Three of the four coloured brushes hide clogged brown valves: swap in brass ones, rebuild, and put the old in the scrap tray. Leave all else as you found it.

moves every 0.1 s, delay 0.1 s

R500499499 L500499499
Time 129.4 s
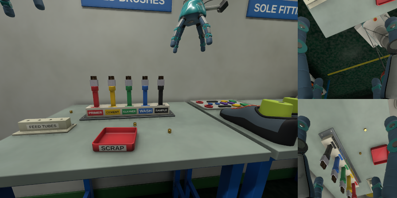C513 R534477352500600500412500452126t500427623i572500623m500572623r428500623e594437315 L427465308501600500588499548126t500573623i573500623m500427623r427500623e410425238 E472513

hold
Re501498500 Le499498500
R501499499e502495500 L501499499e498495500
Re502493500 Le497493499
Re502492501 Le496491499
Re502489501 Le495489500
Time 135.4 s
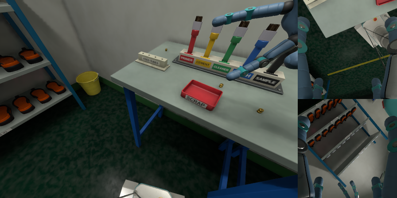C546 R530510291403524493476403498126t500427623i572500623m500572623r428500623e633480246 L497483339501600499598499478126t500573623i573500623m500427623r427500623e434422303 E512546

R486485505496517525500
R494487508495519523500
R502491510493521521500e491545470
R509496511491522519500e490541467
R515500511490522516500e489537465
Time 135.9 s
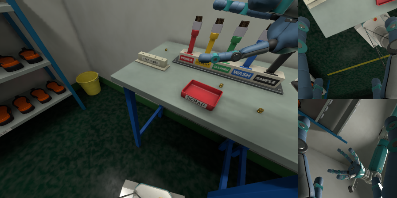C546 R527503297406483528520403509126t500427623i572500623m500572623r428500623e630505233 L497483339501600499598499478126t500573623i573500623m500427623r427500623e434422303 E512546

R519505510489521513500e487534463
R522511508488521511500e485531461
R524515505487519509500
R526518503486518508500
R526520500486517506500
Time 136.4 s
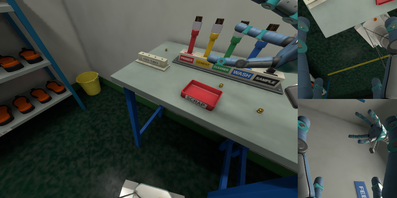C546 R539508303428476565546413518126t500427623i572500623m500572623r428500623e623523213 L497483339501600499598499478126t500573623i573500623m500427623r427500623e434422303 E512546

R525522496486515505500
R523522493487513504500
R522522492488511503500
R520520490489510503500e485508470
R517519489489508502500e484507471
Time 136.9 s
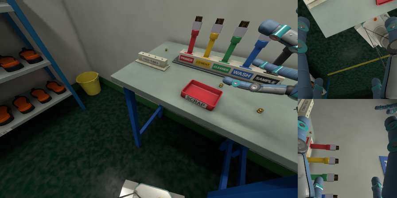C546 R552521301449490585558422526126t500427623i572500623m500572623r428500623e615530194 L497483339501600499598499478126t500573623i573500623m500427623r427500623e434422303 E512546

R514517489490507502500e486505475
R511514490492505501500e489502480
R509511491494504501500e491501484
R507508493495503501500e493500487
R505505494496502500500e495501491
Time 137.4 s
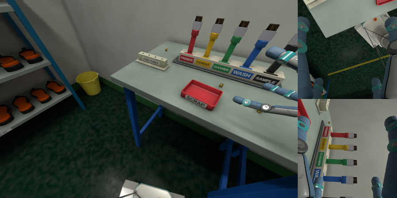C546 R559529297458503591563428531126t500427623i572500623m500572623r428500623e609532181 L497483339501600499598499478126t500573623i573500623m500427623r427500623e434422303 E512546

R503502497e497501495
R501500499500501500500e499500498
hold
hold
hold
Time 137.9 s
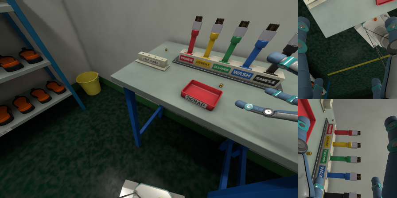C546 R561531296460505592563429532126t500427623i572500623m500572623r428500623e607532179 L497483339501600499598499478126t500573623i573500623m500427623r427500623e434422303 E512546

hold
hold
R499497499
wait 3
B505500501
B518500502
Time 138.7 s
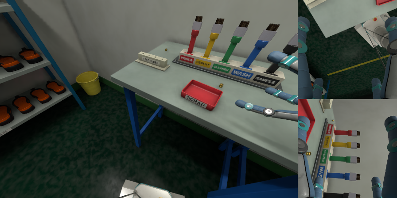C546 R560530296460505592563429532126t500427623i572500623m500572623r428500623e607532179 L497483339501600499598499478126t500573623i573500623m500427623r427500623e434422303 E512546

B533500504
B543500506
B547500508
B543501508
B532501505
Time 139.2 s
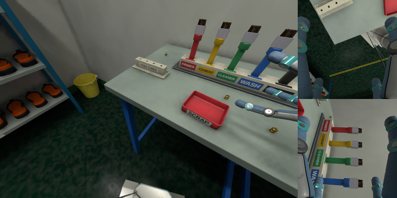C546 R560531295460505592563429532126t500427623i572500623m500572623r428500623e607532178 L497483339501600499598499478126t500573623i573500623m500427623r427500623e434422302 E512546

B517501498
B507502491
B506501481
B510501467
R502500501 L502500502 B514500453
